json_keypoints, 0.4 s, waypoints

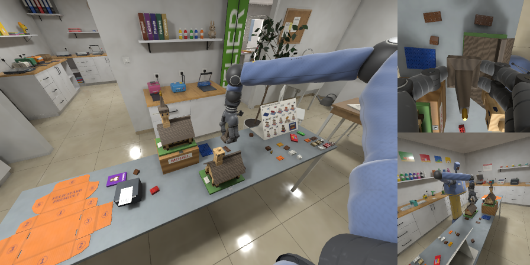R 706 -330 257, 0 -1 -100, -99 -16 0, 48, tips 0 -36 176, 15 34 178, -15 34 178. Base. Camera 141 -27 764, 77 -18 -61, -23 -97 0
{"arm": {"points": [706.3, -329.7, 377.2, 739.2, -325.1, 257.1, 672.6, -335.9, 257.4], "thumb": [0.0, -36.2, 175.9], "index": [15.2, 33.9, 177.7], "middle": [-15.2, 33.8, 177.6]}, "base": [0.0, 0.0, 0.000]}

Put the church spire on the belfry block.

{"arm": {"points": [634.5, -288.8, 430.4, 658.9, -284.9, 309.9, 606.2, -293.1, 310.8], "thumb": [0.0, -7.4, 166.0], "index": [15.2, 10.1, 170.7], "middle": [-15.2, 10.1, 170.8]}, "base": [-0.1, 0.3, 0.000]}
